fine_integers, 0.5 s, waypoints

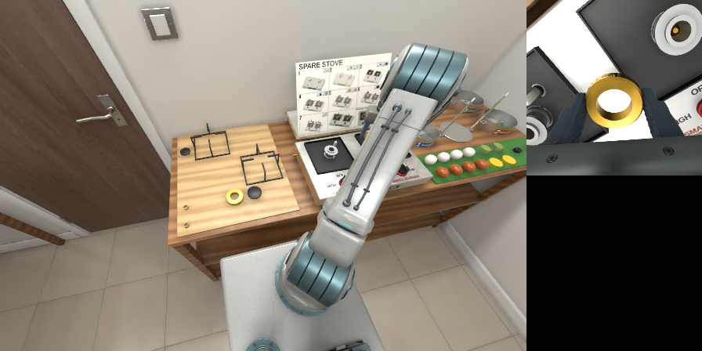R 475 -421 159, 0 0 -100, -51 -86 0, 56. Base. Head -14 54. Camera -6 133 727, 57 -14 -81, -24 -97 0
47521,-42082,15871,-30275,8355,32,5567,0,0,0,-2373,9483

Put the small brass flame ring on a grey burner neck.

48417,-51522,14146,-30307,8361,-25,4567,3,0,1,-2371,9483
